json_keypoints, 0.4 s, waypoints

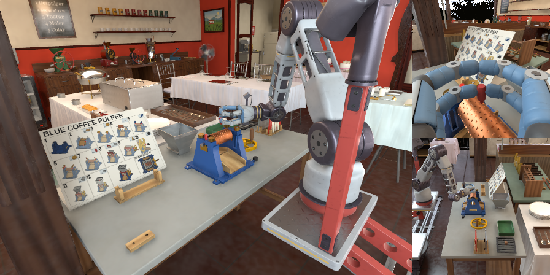R 778 -22 244, 60 80 -1, 80 -60 4, 0, tips 18 -9 130, 18 4 130, -18 12 131, -18 -13 131. Base. Camera 107 699 550, 67 -64 -38, -70 -71 -3
{"arm": {"points": [705.7, -118.0, 245.1, 769.7, -15.9, 243.7, 785.7, -27.9, 244.6], "thumb": [18.5, -8.7, 130.0], "index": [18.4, 4.4, 130.2], "middle": [-18.4, 12.4, 130.6], "ring": [-18.4, -12.8, 130.5]}, "base": [0.0, 0.0, 0.000]}

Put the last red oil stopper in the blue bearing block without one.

{"arm": {"points": [683.6, -167.5, 210.9, 781.4, -97.8, 220.1, 791.6, -115.1, 220.0], "thumb": [18.5, -6.9, 129.4], "index": [18.4, 1.6, 128.5], "middle": [-18.4, 9.1, 129.2], "ring": [-18.4, -9.6, 129.3]}, "base": [0.0, 0.1, 0.000]}
